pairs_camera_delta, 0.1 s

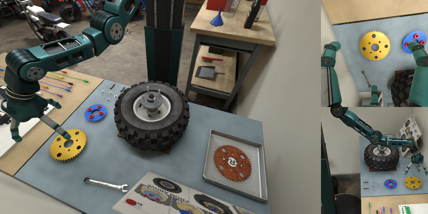R -403 70 530, -1 64 77, 83 -42 36, 148, tips 0 -93 148, 79 46 148, -80 46 148. Base. Camera 615, 1 -64 -77

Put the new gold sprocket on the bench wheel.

position x=+0 y=+14 z=+17 thumb thumb_x=+0 thumb_y=+1 thumb_z=+0 index index_x=+0 index_y=+0 index_z=+0 middle middle_x=+1 middle_y=+0 middle_z=+0
